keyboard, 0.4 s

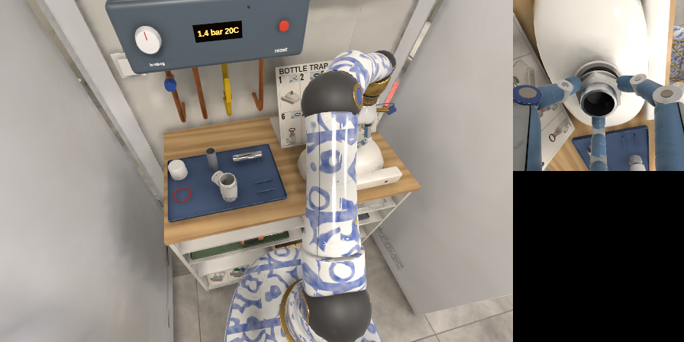R 318 575 577, 1 100 -2, -51 -1 -86, 47, tips 0 -31 146, 28 16 146, -28 16 146. Base. Camera 714, 0 80 60, 100 0 0

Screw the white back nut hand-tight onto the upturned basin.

> f1 q3 z5 thumb 0 -14 5 index 16 8 5 middle -15 9 5
